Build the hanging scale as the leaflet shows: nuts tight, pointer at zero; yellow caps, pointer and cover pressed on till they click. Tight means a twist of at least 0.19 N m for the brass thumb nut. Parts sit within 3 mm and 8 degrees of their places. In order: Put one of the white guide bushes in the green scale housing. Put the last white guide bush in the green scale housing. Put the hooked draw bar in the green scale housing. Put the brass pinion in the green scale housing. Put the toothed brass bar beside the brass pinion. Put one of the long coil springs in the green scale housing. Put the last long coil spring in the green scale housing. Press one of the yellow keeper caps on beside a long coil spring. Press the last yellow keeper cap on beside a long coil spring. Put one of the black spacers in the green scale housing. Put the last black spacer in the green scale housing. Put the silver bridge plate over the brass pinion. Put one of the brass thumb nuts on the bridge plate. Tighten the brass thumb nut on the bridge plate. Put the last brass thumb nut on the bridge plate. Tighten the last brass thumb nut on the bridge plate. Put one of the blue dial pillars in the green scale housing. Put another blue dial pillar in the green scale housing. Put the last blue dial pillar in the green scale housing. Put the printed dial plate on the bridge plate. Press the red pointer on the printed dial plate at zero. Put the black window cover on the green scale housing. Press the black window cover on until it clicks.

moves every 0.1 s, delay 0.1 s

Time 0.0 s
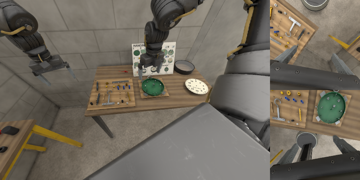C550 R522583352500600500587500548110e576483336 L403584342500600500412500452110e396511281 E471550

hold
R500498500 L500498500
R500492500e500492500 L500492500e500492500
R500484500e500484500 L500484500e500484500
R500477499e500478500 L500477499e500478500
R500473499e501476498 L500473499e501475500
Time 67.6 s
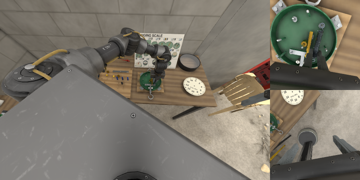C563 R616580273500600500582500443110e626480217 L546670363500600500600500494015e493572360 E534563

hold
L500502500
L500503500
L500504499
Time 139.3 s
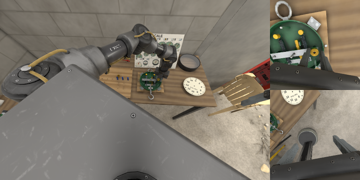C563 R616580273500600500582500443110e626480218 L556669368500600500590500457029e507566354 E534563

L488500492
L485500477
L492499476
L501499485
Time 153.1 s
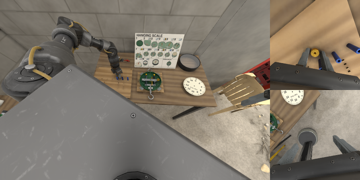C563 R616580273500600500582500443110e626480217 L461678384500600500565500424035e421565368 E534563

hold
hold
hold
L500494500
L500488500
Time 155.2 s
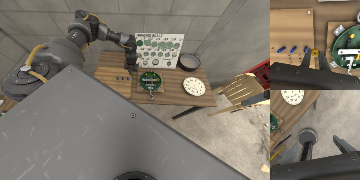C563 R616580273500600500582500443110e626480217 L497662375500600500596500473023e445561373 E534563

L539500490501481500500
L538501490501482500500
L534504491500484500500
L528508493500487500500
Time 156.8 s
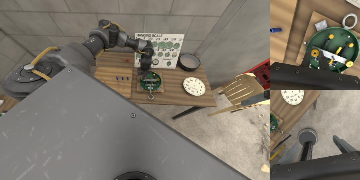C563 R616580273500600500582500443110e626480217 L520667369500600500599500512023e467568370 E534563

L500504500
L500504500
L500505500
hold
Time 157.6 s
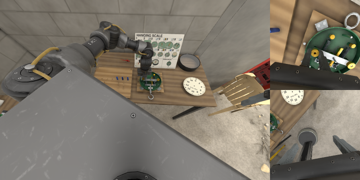C563 R616580273500600500582500443110e626480217 L520669369500600500599500511023e468570370 E534563

L500501500500517500500
L500501500500531500500
L500501500500542500500e505488502
L500501500500548500500
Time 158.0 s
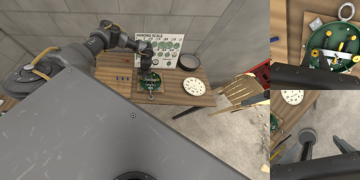C563 R616580273500600500582500443110e626480217 L520669369500600500598500481023e468569370 E534563

L500501500500549500500
L500501500500548500500
L500501500500546500510
L500501500500530500506
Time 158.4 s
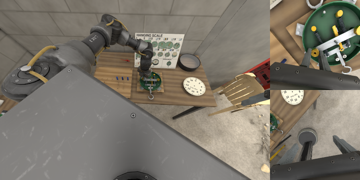C563 R616579273500600500582500443110e626480217 L520669369500600500565500424023e471564370 E534563

hold
L500499500500502500500
L500499500
hold
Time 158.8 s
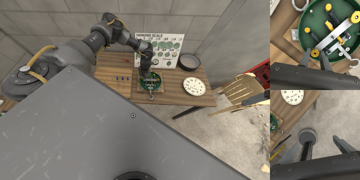C563 R616579273500600500582500443110e626480217 L520669369500600500549500413029e471562370 E534563

L499500500
L492500498
L486499496
L490499493
L501500493
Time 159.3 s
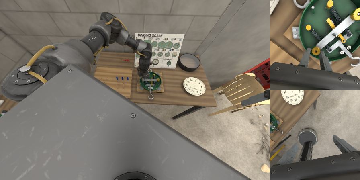C563 R616580273500600500582500443110e625480217 L517669368500600500549500413029e469562371 E534563

L517500500
L526500511
L521499514
L506499511
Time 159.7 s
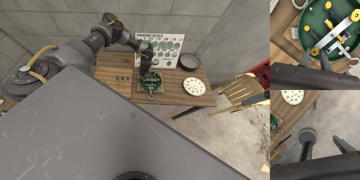C563 R616579273500600500582500443110e626480217 L522669369500600500550501413030e474562370 E534563

L485500499
L473500488e477496506
L479500485
L496500490
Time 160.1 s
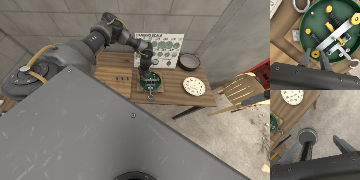C563 R616580273500600500582500443110e625480217 L518669369500600500550500413029e469562371 E534563

L517500500
L528500511
L521500514
L505500510
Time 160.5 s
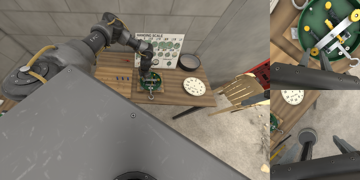C563 R616579273500600500582500443110e626480217 L522669369500600500550500413030e474562370 E534563

L484500499
L473500489
L480500485
L496500489
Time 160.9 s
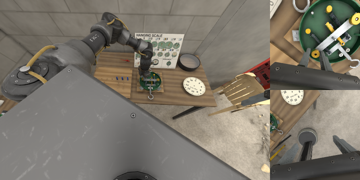C563 R616580273500600500582500443110e625480217 L519669369500600500550500413029e470562371 E534563

L516500501
L527500511
L521500514
L505499510
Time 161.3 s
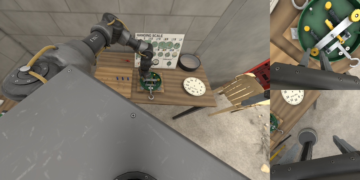C563 R616579273500600500582500443110e626480217 L522669369500600500550500413030e473563370 E534563

L485499500
L474500489
L480501485
L495501489
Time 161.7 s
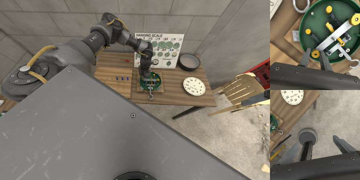C563 R616580273500600500582500443110e625480217 L519669369500600500550500413029e470562371 E534563

L516500500
L527500511
L521499515
L506499511
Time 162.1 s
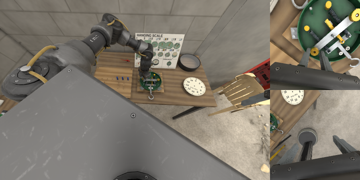C563 R616579273500600500582500443110e626480217 L522669369499600500550501413030e473563370 E534563

L485499499e487496504
L474500488e478495506
L480500485
L495500489
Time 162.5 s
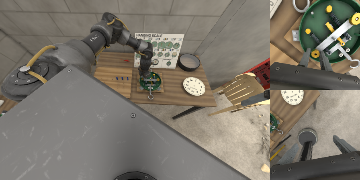C563 R616580273500600500582500443110e625480217 L519669369500600500550500413030e470562371 E534563

L516500501
L527500510
L523500510
hold
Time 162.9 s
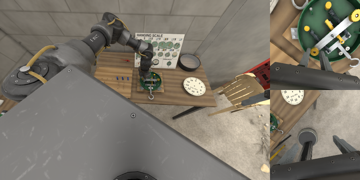C563 R616579273500600500582500443110e626480217 L522669369499600500550501413030e474562370 E534563

hold
hold
hold
L498500503
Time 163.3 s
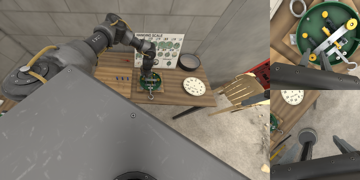C563 R616579273500600500582500443110e626480217 L524669370500600500550500413029e476562369 E534563

L494500505
L482500499
L474500489
L480500485
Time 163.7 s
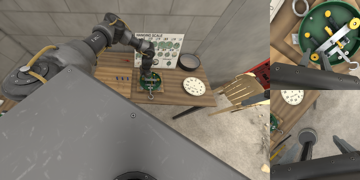C563 R616580273500600500582500443110e625480217 L521669371500600500549500413030e472562370 E534563

L495500489
L515500500
L527500511
L522500515
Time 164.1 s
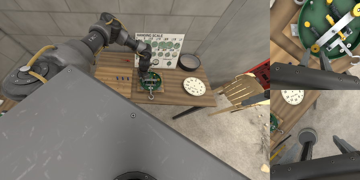C563 R616579273500600500582500443110e627480217 L519669367500600500550500413030e471562371 E534563

L506500511
L485500499
L473500488
L479500485
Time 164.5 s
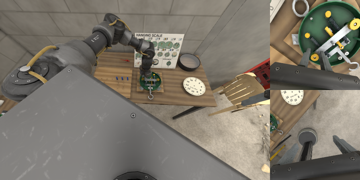C563 R616580273500600500582500443110e625480217 L521669371500600500550500413029e472563370 E534563

L496500489
L517500500
L527500511
L522499515
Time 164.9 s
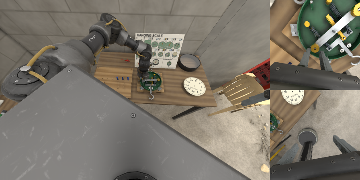C563 R616579273500600500582500443110e627480217 L519669367500600500550500413030e471563371 E534563

L506499511
L485499499e488495504
L473500488
L479500485
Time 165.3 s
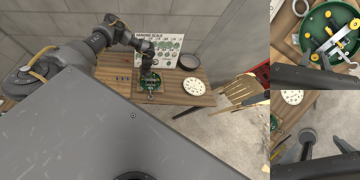C563 R616580273500600500582500443110e625480217 L521669370500600500549500413029e472562370 E534563

L496500489
L517500501
L527501511
L521500514
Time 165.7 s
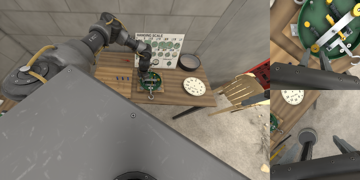C563 R616579273500600500582500443110e626480217 L519669367500600500550500413030e471562371 E534563

L504500510
L485499500
L474500489
L479500485
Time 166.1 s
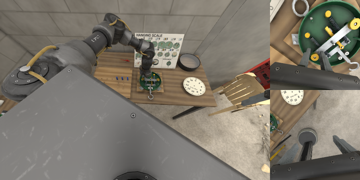C563 R616580273500600500582500443110e625480217 L521669371500600500549500413030e472562370 E534563

L494500489
L515500500
L527500511
L521500514
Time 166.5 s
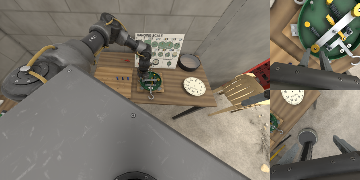C563 R616579273500600500582500443110e626480217 L519669367500600500550500413030e471563371 E534563

L505500510
L485500499
L473499489
L480500485
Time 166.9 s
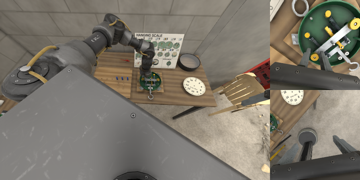C563 R616580273500600500582500443110e625480217 L521670370500600500549500413029e472563370 E534563

L496500489
L516500501
L527500512
L522500515
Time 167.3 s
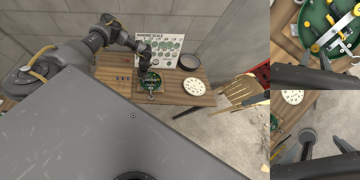C563 R616579273500600500582500443110e626480217 L519670367500600500550500413030e471563371 E534563

L507499511
L492499502
L486499495e489497503
L489500492e494498502
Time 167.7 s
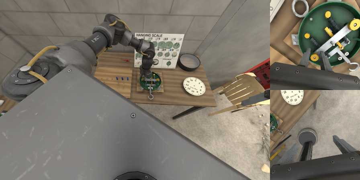C563 R616580273500600500582500443110e625480217 L522670371500600500550500413029e473563370 E534563

L496500495e498498501
hold
hold
L501500499
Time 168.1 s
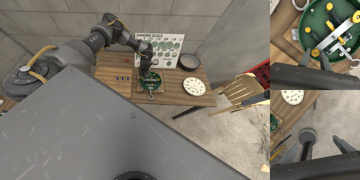C563 R616580273500600500582500443110e626480217 L520670369500600500550500413029e472562370 E534563

hold
hold
hold
L500500500500500500471
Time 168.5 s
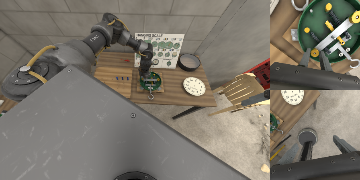C563 R616579273500600500582500443110e626480217 L520670369500600500550500413029e472562370 E534563

hold
hold
hold
L500500500500504500500
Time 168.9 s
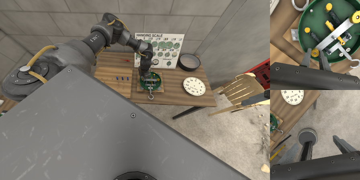C563 R616580273500600500582500443110e626480217 L520670369500600500550500413024e472562370 E534563

L500500500500522500500
L500500500500539500500
L500500500500532500500
L500500500500514500500
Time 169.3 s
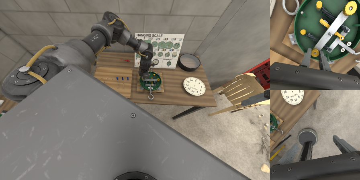C563 R616580273500600500582500443110e626480217 L520670369500600500524500403024e473561370 E534563

hold
hold
L500500499500522500500e500499500
L500500499500541500500
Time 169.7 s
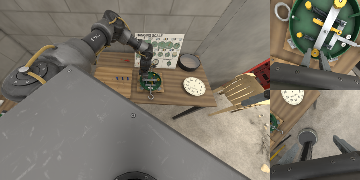C563 R616580273500600500582500443110e626480217 L520670369500600500512500401024e473560370 E534563

L500500499500535500500
L500500499500515500500
hold
hold
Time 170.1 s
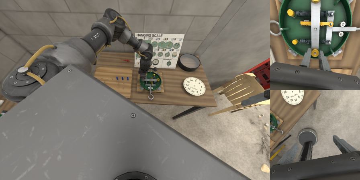C563 R616580273500600500582500443110e626480217 L520670369500600500472500404024e474559370 E534563

L500500499500512500500e497506500
L500500499500522500500
L500500499500518500500e498504500
hold
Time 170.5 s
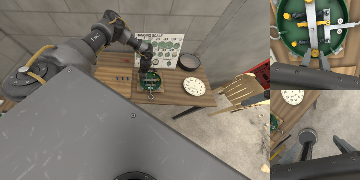C563 R616580273500600500582500443110e626480217 L520670369500600500459500409024e474560370 E534563

hold
hold
L500500500500512500500
L500500500500521500500e501498500
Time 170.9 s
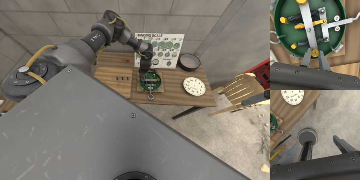C563 R616580273500600500582500443110e626480217 L520670369500600500453500412023e473560370 E534563

L500500500500518500500
hold
hold
hold
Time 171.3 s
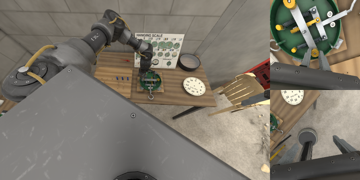C563 R616580273500600500582500443110e626480217 L520670369500600500436500423023e474560370 E534563

L500500500500517501500
L500500500500530501500e500502499
L500500500500525500500
hold
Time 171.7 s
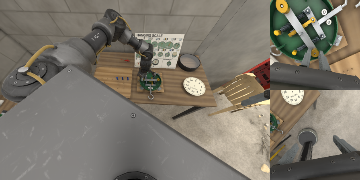C563 R616580273500600500582500443110e626480217 L520670369500600500422500437024e474560370 E534563

L500500500500503500500
hold
hold
L500500500500501500510
L500500500500501500505
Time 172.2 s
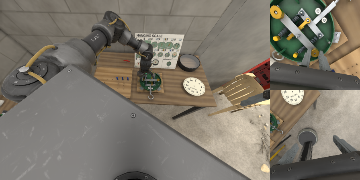C563 R616580273500600500582500443110e626480217 L520670369500600500417500444024e474561370 E534563

hold
hold
hold
hold
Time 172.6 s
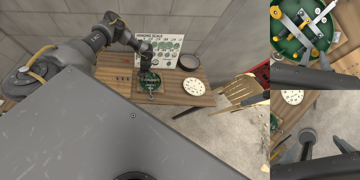C563 R616580273500600500582500443110e626480217 L520670369500600500417500445029e474561370 E534563

L500497500
L500493500
L495487500500496500500
L486483501500490500500
L478484502500485500495
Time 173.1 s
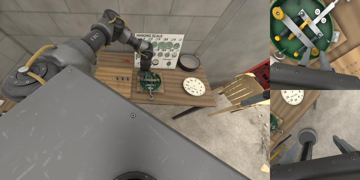C563 R616580273500600500582500443110e626480217 L520668369500600500418500443029e473559371 E534563

L475490503500483500500
L474496503499482500500
L474499503500482500500
L474500503500482500500
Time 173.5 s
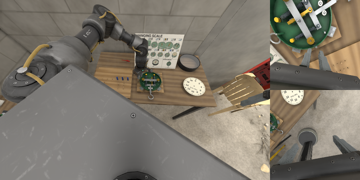C563 R616580273500600500582500443110e626480217 L511663370500600500433500426024e462556373 E534563

L474500502500482500500
L474500503500481500500
L474500503500481500500
L474500503500482500500
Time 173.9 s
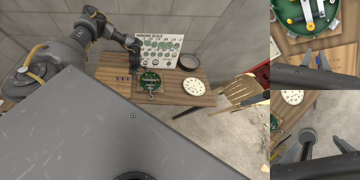C563 R616580273500600500582500443110e626480217 L500663371500600500454500411024e451557374 E534563

L474501503500482500500
L475504503500482500500
L477507503500483500500
L483509502500488500500
